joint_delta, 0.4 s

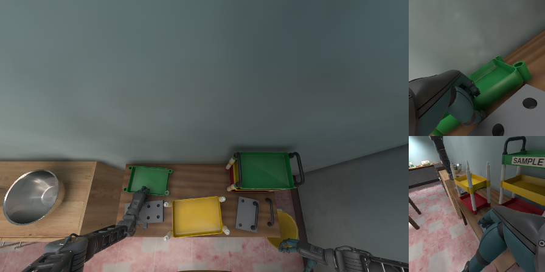R joints 0 79 -94 88 7 37 51, -22 -382 215, -50 36 -78, 69 71 -11, 96, tips 15 -12 123, 21 106 124, 4 106 125, -13 107 122. L joints 4 31 -89 38 -91 -52 172, 254 344 21, 34 -4 -94, -94 8 -34, 23, tips 15 -29 124, 24 -66 125, 6 -67 125, -10 -40 66. Torso joints 660. Base. Head 0 69. Camera 216 0 1078, 36 0 -93, 0 -100 0

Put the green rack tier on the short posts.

Rt500500500i500500500m500500500r500500500 L500499501499501501498492t500496500i500505500m501504500r500500500 B500500500 E499500
